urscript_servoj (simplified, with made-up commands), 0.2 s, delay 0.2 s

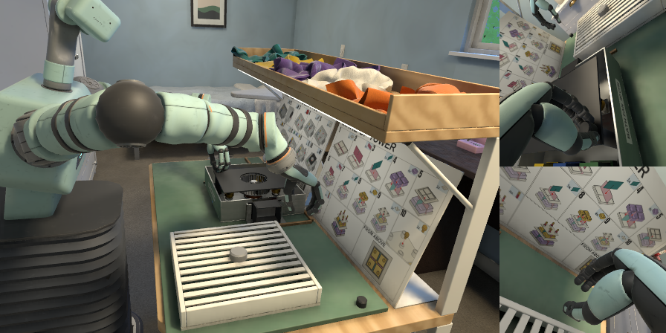R joints 117 83 -108 102 89 -63 84, 609 -341 146, 0 0 -100, 97 -26 0, 25, tips 13 21 104, 18 58 105, 3 59 105. L joints 78 50 -54 114 92 -78 41, 493 24 104, 1 0 -100, -50 87 0, 11, tips 12 -26 104, 18 -48 105, 4 -51 105. Torso joints 156. Base. Camera 296 -978 521, 27 89 -37, 96 -27 4
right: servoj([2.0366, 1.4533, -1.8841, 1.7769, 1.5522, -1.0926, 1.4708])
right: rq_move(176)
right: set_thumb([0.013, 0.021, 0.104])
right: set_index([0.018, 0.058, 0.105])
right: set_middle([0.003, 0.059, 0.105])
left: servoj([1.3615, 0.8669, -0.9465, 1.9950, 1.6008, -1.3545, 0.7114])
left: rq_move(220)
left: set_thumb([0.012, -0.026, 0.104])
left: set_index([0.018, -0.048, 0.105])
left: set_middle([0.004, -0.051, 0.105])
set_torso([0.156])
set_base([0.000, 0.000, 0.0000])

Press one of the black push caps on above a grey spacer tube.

right: servoj([2.0359, 1.4508, -1.8838, 1.7726, 1.5542, -1.0919, 1.4681])
left: servoj([1.3505, 0.8622, -0.9510, 1.9893, 1.5896, -1.3483, 0.7041])
left: rq_move(255)
left: set_thumb([0.014, -0.042, 0.099])
left: set_index([0.017, -0.040, 0.102])
left: set_middle([0.004, -0.045, 0.103])
set_base([0.000, 0.000, 0.0001])
